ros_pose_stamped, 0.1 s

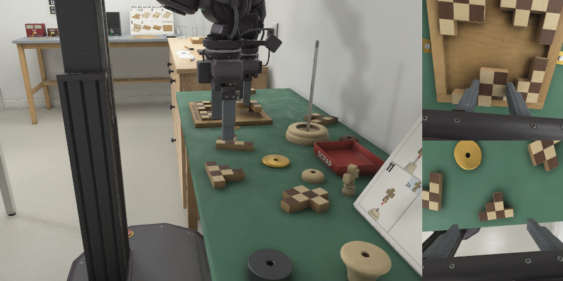R 184 -342 112, 0 0 -100, 0 -100 0, 110. L 321 49 49, 0 0 -100, 0 100 0, 42. Base. Camera 73 -962 325, 13 92 -37, 99 -14 0
right_pose: {position: {x: 0.1839, y: -0.3419, z: 0.1121}, orientation: {x: -1.000, y: 0.000, z: 0.001, w: 0.000}}
right_gripper: {position: 0.1100}
left_pose: {position: {x: 0.3210, y: 0.0495, z: 0.0487}, orientation: {x: -0.001, y: -1.000, z: -0.001, w: 0.002}}
left_gripper: {position: 0.0422}
base: {forward: 0.0000, left: 0.0000, turn_left: 0.000}

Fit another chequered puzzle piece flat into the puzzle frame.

right_pose: {position: {x: 0.1839, y: -0.3420, z: 0.1121}, orientation: {x: -1.000, y: 0.000, z: 0.001, w: 0.000}}
left_pose: {position: {x: 0.3208, y: 0.0496, z: 0.0450}, orientation: {x: -0.001, y: -1.000, z: -0.001, w: 0.001}}
left_gripper: {position: 0.0302}
base: {forward: 0.0000, left: -0.0001, turn_left: 0.000}
